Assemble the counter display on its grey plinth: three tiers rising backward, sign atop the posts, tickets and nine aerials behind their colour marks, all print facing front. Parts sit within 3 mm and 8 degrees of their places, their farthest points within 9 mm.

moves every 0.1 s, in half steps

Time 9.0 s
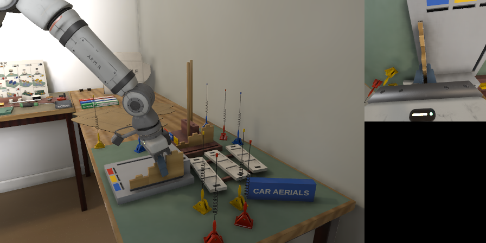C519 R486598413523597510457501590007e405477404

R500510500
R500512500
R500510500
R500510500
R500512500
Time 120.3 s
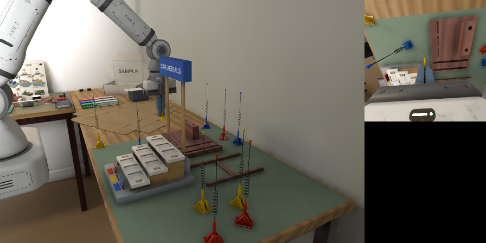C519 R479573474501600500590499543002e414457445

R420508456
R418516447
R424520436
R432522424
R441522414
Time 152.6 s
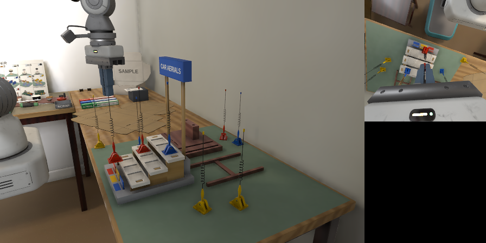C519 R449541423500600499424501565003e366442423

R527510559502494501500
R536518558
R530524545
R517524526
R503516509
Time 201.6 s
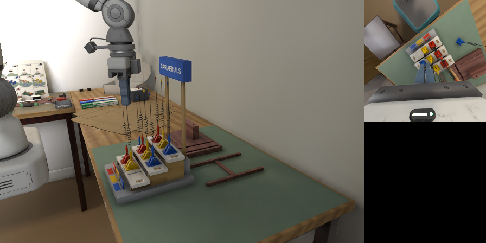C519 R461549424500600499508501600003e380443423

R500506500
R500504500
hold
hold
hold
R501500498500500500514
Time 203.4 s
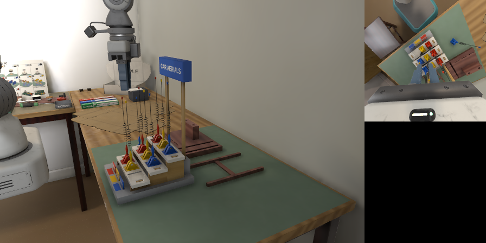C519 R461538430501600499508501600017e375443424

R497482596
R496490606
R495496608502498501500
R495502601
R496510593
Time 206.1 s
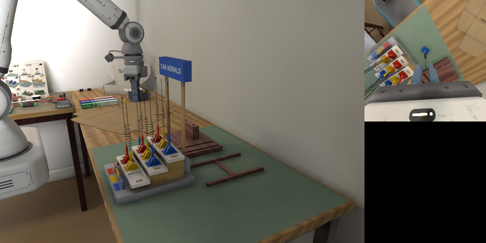C519 R459559477501600500506500600017e393447439

hold
hold
R500500500500500500483
hold
hold
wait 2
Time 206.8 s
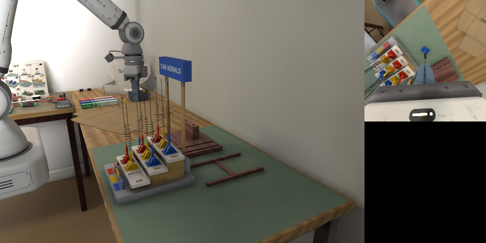C519 R459560477501600500506500600003e393447439

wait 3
R499484497
R495468490
R484450472500504500500
R472442449500508500500
R461438431500512500500
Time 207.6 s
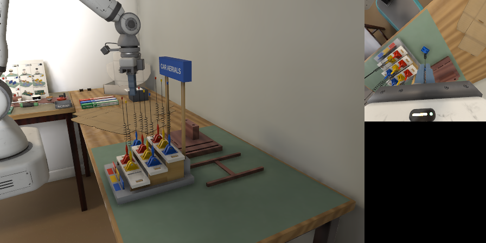C519 R456551472501600500509500600003e385445434

R455442418500514500500
R454450408500516500500
R458458401497516501500
R464466396497516501500
R469472394497516501500
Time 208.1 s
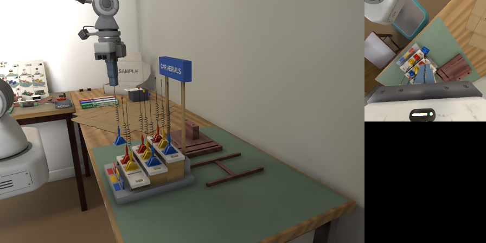C519 R446539449501600500522500598003e365442423

R474478391500518500500
R481484389500518500500
R488490393497516501500
R497494398497514501500
R510498411498512499500
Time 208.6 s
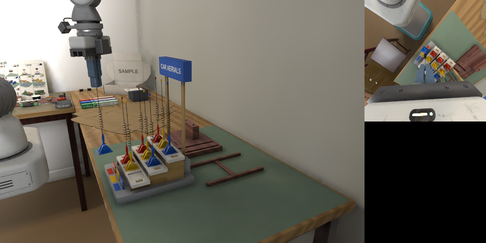C519 R441535423501600500535500594003e354443423

R522504425498512499500
R542510446498510499500
R559514466
R575520488500504500500
R581526503
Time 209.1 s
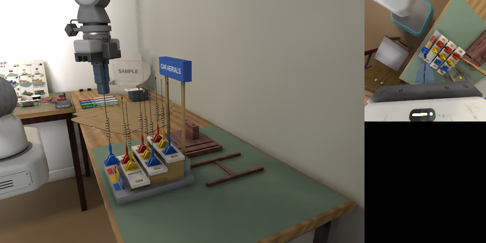C519 R450537411501600499541500591003e367442423

R577532508
R565534508
R540532506
R522528505
R508516501
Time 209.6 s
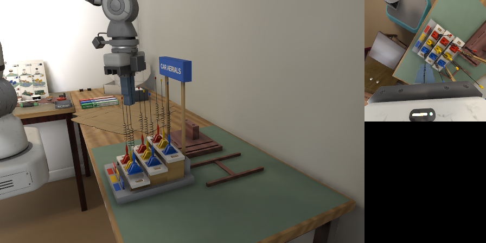C519 R465545413501600499542500591003e383444421

hold
hold
hold
R498502499
R498504499
R498506499
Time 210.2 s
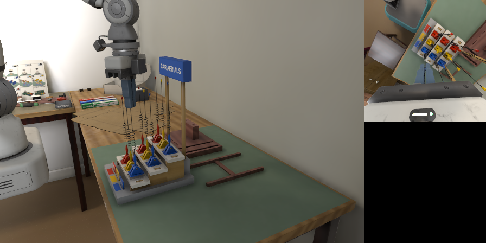C519 R466547412501600500542500591003e384444421

R498508499
R500510500
R500510500
R500508500
hold
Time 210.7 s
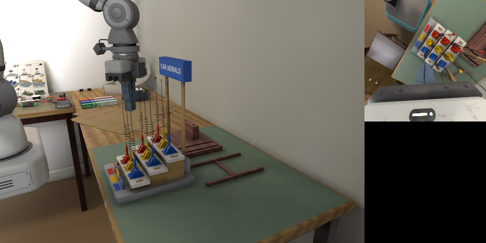C519 R466549412501600500542500591003e385444421

hold
hold
R500500500500500500514
hold
hold
hold
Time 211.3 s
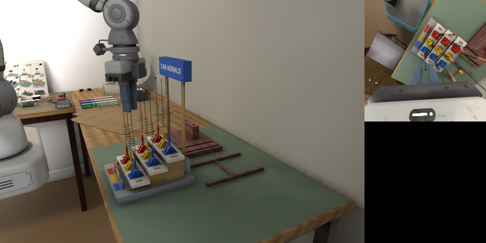C519 R466549412501600500542500591017e385444421

hold
hold
R500486500500500500523
R500472500
R496464499
R489464494500496500500
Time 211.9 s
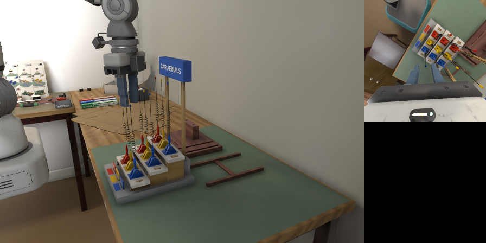C519 R465544412501600500542500591036e383444421

R476464488500488500500
R462464482500478500500
R450466478500468500500
R445468474500464500500
R443472474500462500500
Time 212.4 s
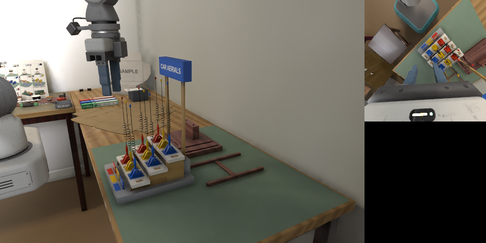C519 R455536407502600500520500598040e371442422

R441474473500462500500
R441478473499462502500
R442480471499464502500
R444484472499468502500
R449490475500472500500
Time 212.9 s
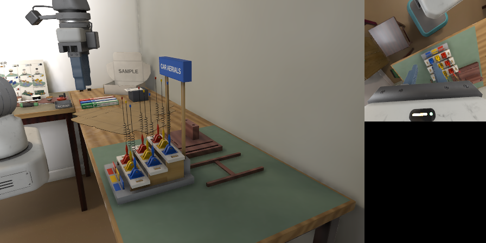C519 R440531400501600500490500599040e357442425

R463500484498482499500
R480508491
R491508495
hold
hold
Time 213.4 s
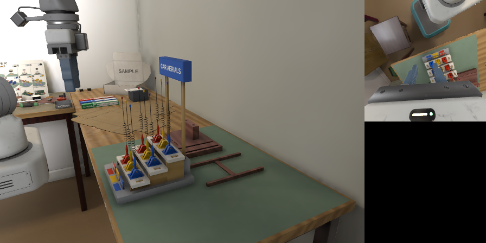C519 R436532398501600499484501599040e352443427

hold
hold
hold
hold
hold
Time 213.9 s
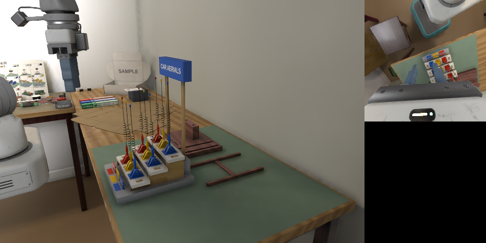C519 R436532398501600499484501599040e353443427

hold
hold
hold
hold
hold
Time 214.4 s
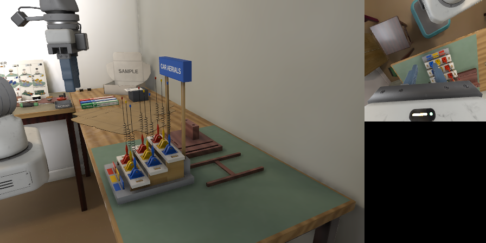C519 R436532398501600499484501599040e353443427

done
